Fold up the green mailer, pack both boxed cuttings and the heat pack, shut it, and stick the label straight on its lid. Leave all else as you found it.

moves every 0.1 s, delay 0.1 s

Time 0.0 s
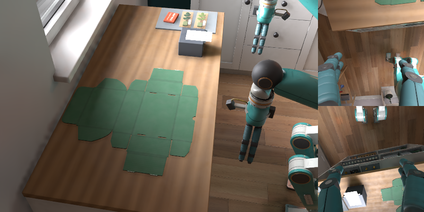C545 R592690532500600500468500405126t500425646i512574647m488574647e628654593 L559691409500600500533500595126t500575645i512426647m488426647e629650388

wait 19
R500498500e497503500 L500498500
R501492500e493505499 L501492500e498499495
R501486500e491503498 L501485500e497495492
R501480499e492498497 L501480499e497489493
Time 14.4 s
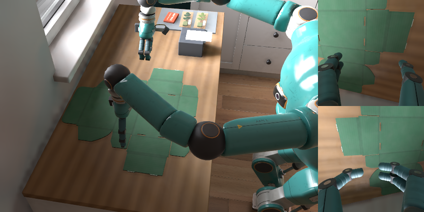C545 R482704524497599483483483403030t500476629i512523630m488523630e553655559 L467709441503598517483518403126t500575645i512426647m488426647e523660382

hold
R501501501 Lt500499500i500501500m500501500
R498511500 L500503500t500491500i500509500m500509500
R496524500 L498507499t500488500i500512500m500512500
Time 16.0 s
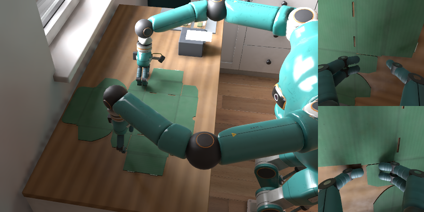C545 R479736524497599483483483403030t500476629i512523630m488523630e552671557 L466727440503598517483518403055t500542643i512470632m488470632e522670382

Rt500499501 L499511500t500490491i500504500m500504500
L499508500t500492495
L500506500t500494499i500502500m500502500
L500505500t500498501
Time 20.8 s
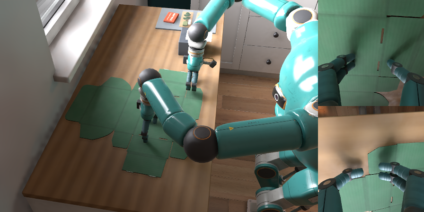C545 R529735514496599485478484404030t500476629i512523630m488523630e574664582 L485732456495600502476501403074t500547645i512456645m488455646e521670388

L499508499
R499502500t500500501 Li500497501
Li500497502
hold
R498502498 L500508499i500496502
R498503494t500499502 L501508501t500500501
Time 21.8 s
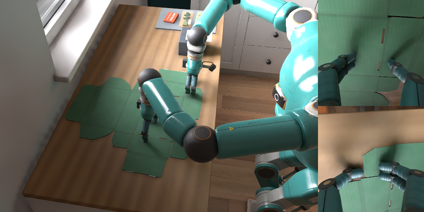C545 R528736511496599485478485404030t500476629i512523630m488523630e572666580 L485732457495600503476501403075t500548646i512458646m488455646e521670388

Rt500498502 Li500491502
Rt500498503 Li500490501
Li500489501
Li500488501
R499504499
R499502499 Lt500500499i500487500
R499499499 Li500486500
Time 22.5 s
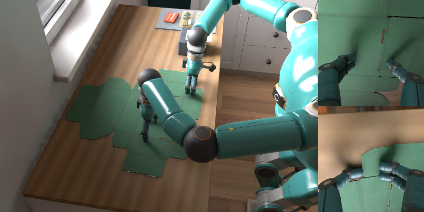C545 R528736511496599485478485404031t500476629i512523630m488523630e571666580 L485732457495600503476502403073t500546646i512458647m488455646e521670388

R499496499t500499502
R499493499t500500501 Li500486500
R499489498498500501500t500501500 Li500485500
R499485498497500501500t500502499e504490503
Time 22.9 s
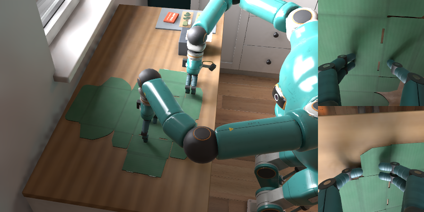C545 R528734510496599485478484404032t500474632i512523630m488523630e571666580 L485732457495600503476502403074t500546645i512457646m488455646e521670388

R498482495495500501500t500503498
R497480492494500501500 Li500484500
R496480488495500501500 Lt500501501i500485501
R495482483t500500499 Li500485501
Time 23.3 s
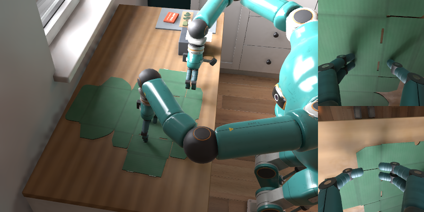C545 R527727508495597478478478405030t500476630i512523630m488523630e573662581 L485732457495600503476501403074t500546645i512455646m488455646e521670388

R494489477
R493499474499500500500
R493505474497500500500
R493507474492500502500
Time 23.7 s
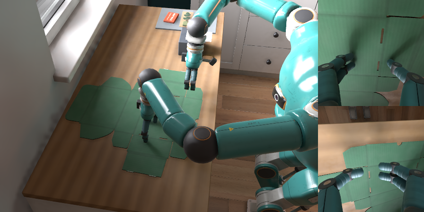C545 R525722499494597476478475406030t500476629i512523630m488523630e567662576 L485732457495600503476501403076t500546646i512453647m488455646e521670388

R493508475489500503500 Li500488500
R494511478488500503500e500513500 Li500489500
R494514481490500502500e499512499
R495517486494500501500 Li500490500
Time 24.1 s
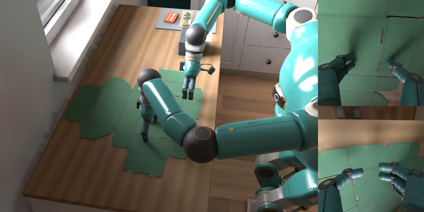C545 R522725487491592463479462410030t500476629i512523630m488523630e564667574 L485732457495600503476501403076t500547646i512453647m488455646e521670388

R497516490497500501500
R498512494
R499508497 Li500491500
R499505499 Lt500501499
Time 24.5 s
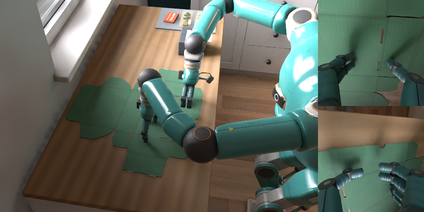C545 R521731482490590458480456412030t500476629i512523630m488523630e563672572 L485732457495600503476501403076t500547646i512453647m488455646e521670388

R499498502
R500490505 Li500492500
R502482509502500499500 Lt500499500i500492501
R504478515506500498500
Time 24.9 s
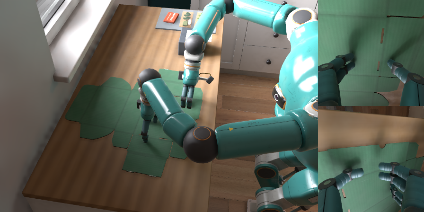C545 R521730483490590458480456412030t500476629i512523630m488523630e563672573 L485732457495600503476502403077t500547645i512453646m488455646e521670388

R504477521509500498500 Li500493501
R505477525509500498500
R499480528508500498500
R488486530507500498500
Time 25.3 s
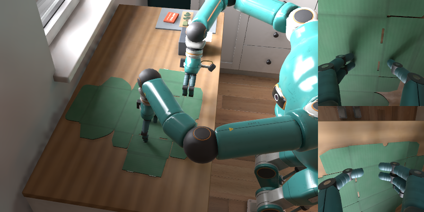C545 R523720491492594468479467408030t500476629i512523630m488523630e565664575 L485732457495600503476502403076t500547645i512453646m488455646e521670388

R475494531506500498500 Li500494501
R465502529504500498500e495497495
R460507528504500499500
R459507527504500499500 Li500494501
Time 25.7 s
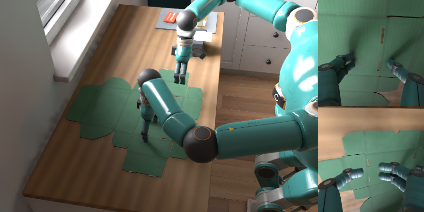C545 R514717504494597476478475406030t500476629i512523630m488523630e566661575 L485732457495600503476502403076t500547645i512453647m488455646e522670388

R459508528504500499500
R458508527503500500500
R459509526503500500500 Li500495501
R462511525504500500500 Lt500500501
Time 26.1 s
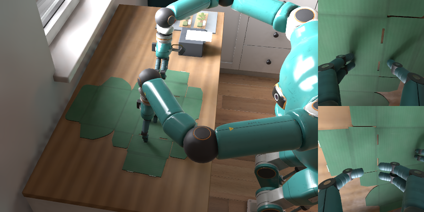C545 R496720516496598481478480404030t500476629i512523630m488523630e560663569 L485732457495600503476502403076t500547645i512453647m488455646e522670388

R471518519e486506483
R484528510e492510490
R493530504501501500500 Li500495501
R497525502
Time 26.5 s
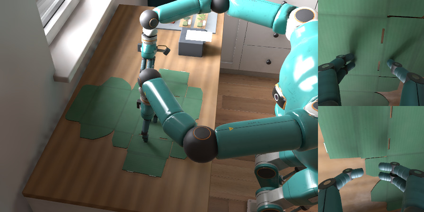C545 R484728524497599484478484404030t500476629i512523630m488523630e555666562 L485732457495600503476501403076t500547646i512454647m488455646e521670388

R499518501 Li500495501
R500512500
R500509500 Li500496501
hold
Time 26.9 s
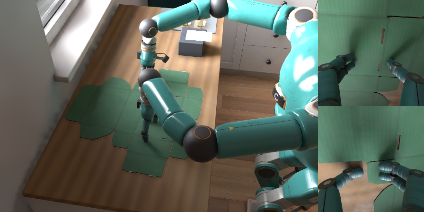C545 R483736525497599485477484404030t500476629i512523630m488523630e554671561 L485732457495600503476501403076t500547646i512454647m488455646e521670388

Lt500500499
hold
Rt500499502
R500498499t500498502
R502489499
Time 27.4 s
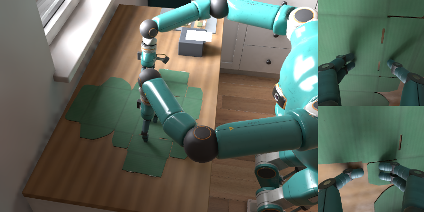C545 R484736525496599485477485404029t500477628i512523630m488523630e554671561 L485732457495600503476502403076t500547645i512454647m488455646e522670388

R512485497 Li500496501
R529489493t500501500 Lt500500501
R542496491e524491529
R547500490e524491527 Li500497501
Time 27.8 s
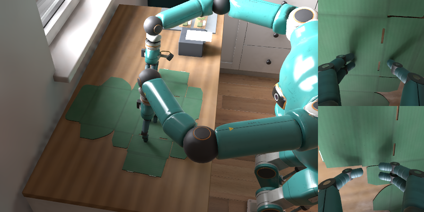C545 R490732523496599485477485404031t500475630i512523630m488523630e558668566 L485732457495600503476502403076t500547645i512454647m488455646e522670388

R549500489e522493523
R549501489e523494521
R547501489
R545500489
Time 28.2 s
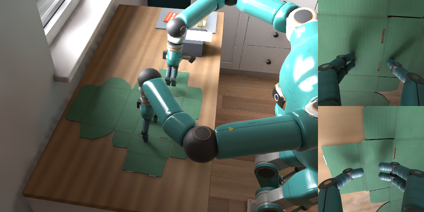C545 R511732518496599485477484404030t500476630i512523630m488523630e568665577 L485732457495600503476501403075t500547646i512454647m488455646e521670388

R537503491
R523504495500499500500
R511506497
R504508499 Lt500500499
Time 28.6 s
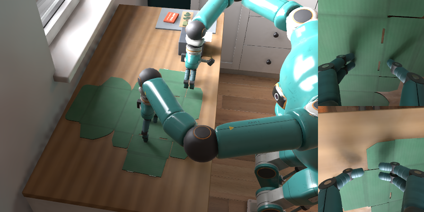C545 R528732515496599485478484404030t500476630i512523630m488523630e575664582 L485732457495600503476501403076t500547646i512454647m488455646e522670388

R501510500
R500511500
R499509500 Li500497501
hold
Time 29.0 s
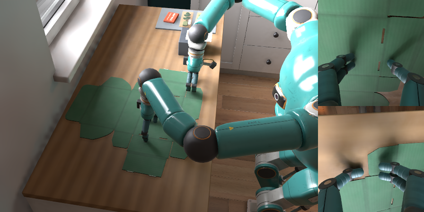C545 R529736514496599485478484404030t500476630i512523630m488523630e575666582 L485732457495600503476502403075t500547645i512454647m488455646e522670388

Rt500499501
Rt500498501
Lt500500501
R499503498t500498502 L501509500
R498503495 L501510501
R497502492 L501510502i500497501
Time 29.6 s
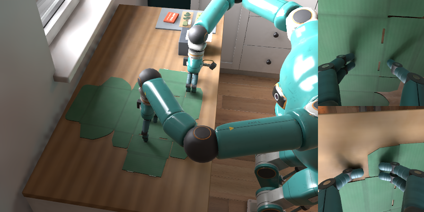C545 R529736514496599485478485404030t500476628i512523630m488523630e574666582 L485732457495600503476502403075t500547645i512454647m488455646e522670388

R497503490 Lt500499500
R497503492t500499502
L501510500t500498500i500495501
Rt500499502 Lt500497500
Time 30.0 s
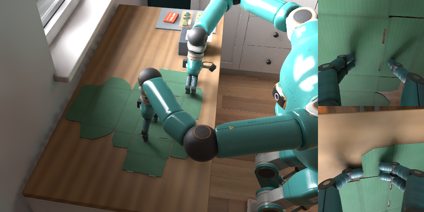C545 R528736511496599485478485404031t500475629i512523630m488523630e572667580 L485732458495600503476501403076t500548646i512456646m488455646e521670389

Rt500500502 Li500494501
hold
Lt500497500i500493501
Rt500500502
R499502498t500501502
R498499498 Lt500497500
R498496498t500501502 Li500492502
R499493498t500502501e499493499 L501510500t500496500
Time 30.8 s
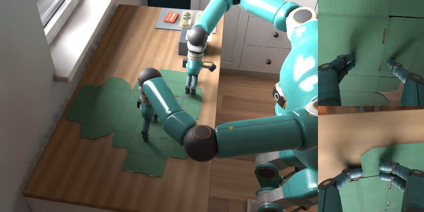C545 R528736511496599485478485404032t500474631i512523630m488523630e572666580 L485732458495600503476501403075t500547645i512456646m488455646e521670388

R499489498498500500500t500503499
R498485497496500500500 Li500491501
R497482495495500501500t500504497 Li500491501
R497479491494500502500t500505497 Lt500499500
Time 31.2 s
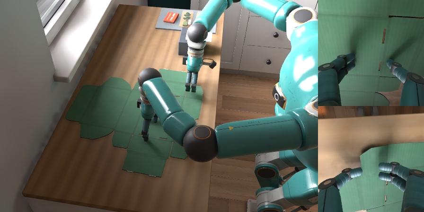C545 R528730510496598482478481404033t500473632i512523630m488523630e573663581 L485732458495600503476502403073t500545645i512456647m488455646e521670388

R496479486495500502500t500505497 Li500490501
R494481481
R493488475t500504498 Lt500501500
R493499472499499500500 Li500489501
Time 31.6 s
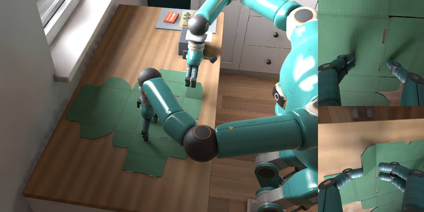C545 R526722504494597477478476405029t500477629i512523630m488523630e570661578 L485732458495600503476502403073t500545645i512456647m488455646e521670388

R492506471496500500500
R493510472491500501500t500498503
R493514475489500502500t500494505e496513497
R493512477488500503500t500495504 Lt500502500i500488500
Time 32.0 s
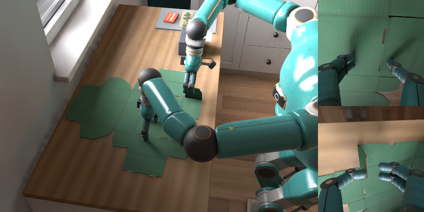C545 R524723492493595469479468408027t500480627i512523630m488523630e565665574 L485732458495600503476502403073t500545645i512456647m488455646e521670388

R494513480490500503500t500496503
R495516485493500502500 Lt500502500
R497516490
R498512494t500499501 Lt500503500
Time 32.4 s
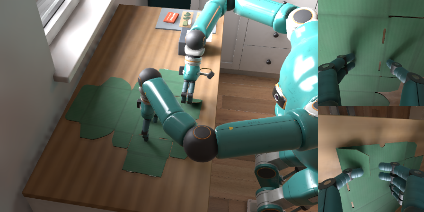C545 R522728484490590458480457412031t500476630i512523630m488523630e564670573 L485732458495600503476502403073t500545645i512456646m488455646e521670388

R498509496499500500500 Li500487501
hold
R499500501
R500493504 Li500487501
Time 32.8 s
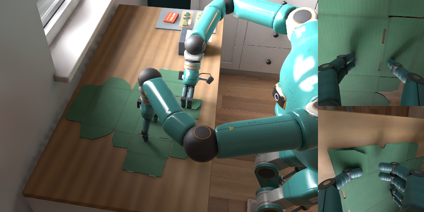C545 R521731482490590457480456412032t500475631i512523630m488523630e563673572 L485732458495600503476502403075t500547645i512455646m488455646e521670388

R502484510502500499500t500500499
R503478516507500498500t500501499 Lt500501501i500487501
R504477521509500498500 Li500486501
R505476525509500498500
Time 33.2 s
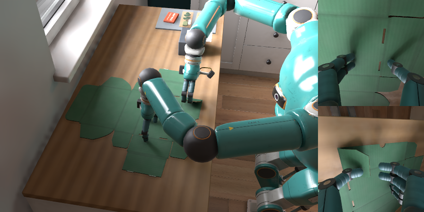C545 R522724487491593463479462410031t500475630i512523630m488523630e565666574 L485732458495600503476502403076t500547646i512455647m488455646e521670388

R499480528507500498500 Li500486500
R488486530506500498500e505484503 Lt500501500
R475495530506500498500
R465502529505500499500
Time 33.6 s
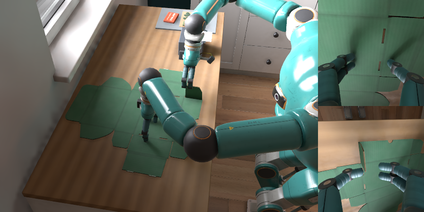C545 R521717498493596472478471407031t500476630i512523630m488523630e567661576 L485732457495600503476501403075t500547646i512455647m488455646e521670388

R460507528504500499500
R458508528503500499500 Li500486500
R458508528503500499500 Lt500500499
R458508527504500499500
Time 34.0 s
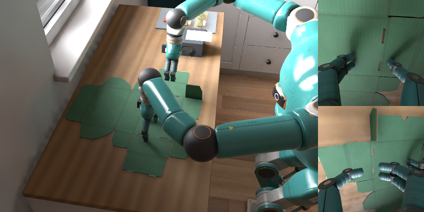C545 R505718511495597478478478405031t500476630i512523630m488523630e564662573 L485732457495600503476501403075t500547646i512455647m488455646e522670388

R459509526504500500500
R462512525504500500500e483503480 Li500485500
R471519520
R483527511
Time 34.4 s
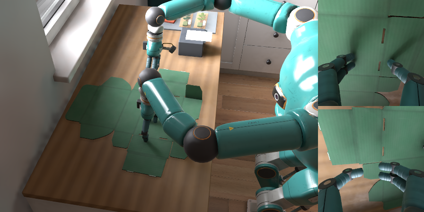C545 R488722522497599483478483404031t500476630i512523630m488523630e556664565 L485732457495600503476502403076t500547645i512455647m488455646e522670388

R493530504 Lt500500501
R498524501
R499517501
R499513500
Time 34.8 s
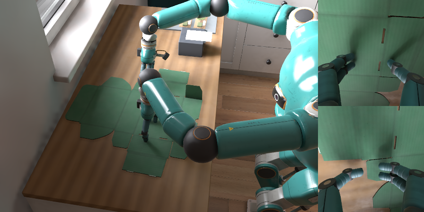C545 R484733525497599484478484404031t500476630i512523630m488523630e554670562 L485732457495600503476502403076t500547645i512454647m488455646e521670388

R499509500 Lt500499500
hold
R499504500
Li500487499
hold
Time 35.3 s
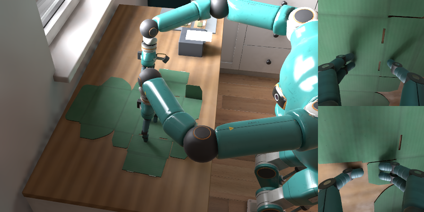C545 R484736525496599484478484404030t500476629i512523630m488523630e554671562 L485732457495600503476502403076t500547646i512453647m488455646e521670388

R499503498 Li500488500
R499503494500500500500 Li500494500m500501500
R499503491 Lt500495500i500503501m500503500
R498503491t500498502 Lt500492500i500507501m500506500
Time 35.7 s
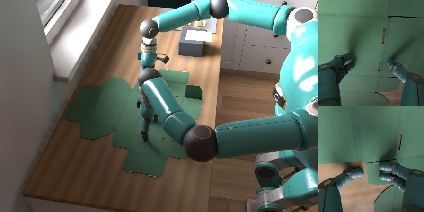C545 R483736524496599485478484404030t500477629i512523630m488523630e554671561 L485732457495600502476501403078t500547645i512450646m488455646e521670389

R498503493 L501510501t500490500i500508501m500506500
Lt500491500m500504500
Lt500495500m500500501
Rt500500502 Lt500498500i500505501m500498500
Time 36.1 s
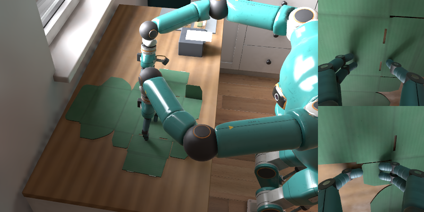C545 R483736522496599485478485404031t500475629i512523630m488523630e553671560 L485732458495600502476501403070t500544645i512453646m488460646e521670389

Lt500499500i500504501m500497500
Rt500501502 Lt500501500i500503501m500496500
hold
R500502498 Lt500501500i500502501m500497500
R499499498
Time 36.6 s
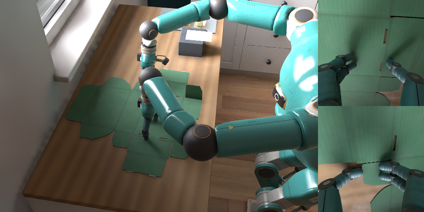C545 R483736522496599485478485404031t500475630i512523630m488523630e553671560 L485732458495600502476501403072t500544645i512454646m488458647e521670389

R499496498t500502501 Lt500501500
R499493498t500502500
R499488497498500500500t500503499
R499485496497500500500t500503498e501491502
